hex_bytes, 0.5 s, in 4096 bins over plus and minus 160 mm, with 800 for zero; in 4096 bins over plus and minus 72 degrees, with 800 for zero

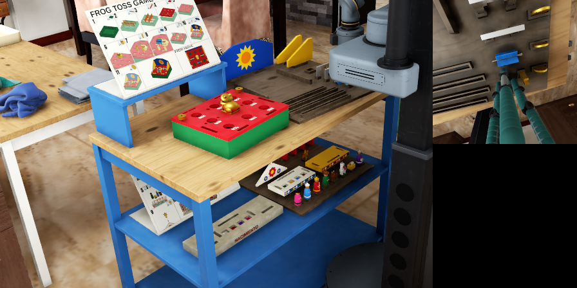R 444 771 1935, 0 100 0, 41 0 91, 30. Base. Camera 816, -4 46 89, 100 8 0

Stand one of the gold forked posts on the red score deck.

800800800800800800FF8800800800
